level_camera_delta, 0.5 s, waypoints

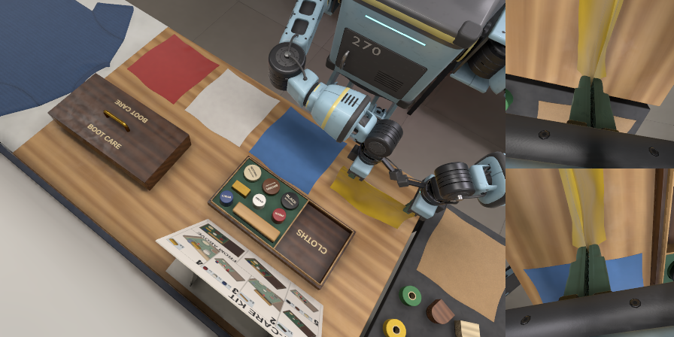R 356 856 385, 0 100 -1, -56 -1 -83, 2. L 504 853 277, 1 100 0, 57 -1 82, 2. Base. Camera 969, 5 91 42, 100 -6 0

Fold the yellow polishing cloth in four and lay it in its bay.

R465480460500500500498 L466480460500500500498
